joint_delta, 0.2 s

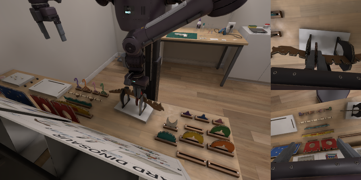R joints -17 133 24 119 -68 35 143, 413 -303 424, 0 0 -100, 0 100 0, 110. L joints 91 28 -121 113 -61 -10 -13, 365 103 150, -1 0 -100, -7 -100 0, 6. Torso joints 856. Base. Camera 798 323 586, -68 -36 -64, -43 90 -5

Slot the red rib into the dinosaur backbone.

L496500497495504497495494 B500500500
